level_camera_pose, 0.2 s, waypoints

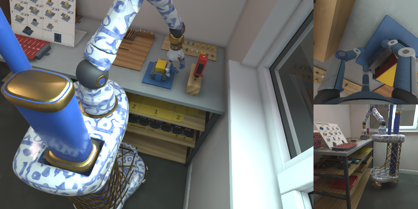R 177 704 819, 13 99 -2, -97 13 22, 60, tips 0 -14 147, 44 25 147, -44 25 147. Base. Camera 1628, 8 78 62, 99 -10 0
R544676455513599498403513522060t500500500i500500500m500500500 B500500500

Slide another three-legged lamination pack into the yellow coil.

R544676455512599498403512522061m500501500
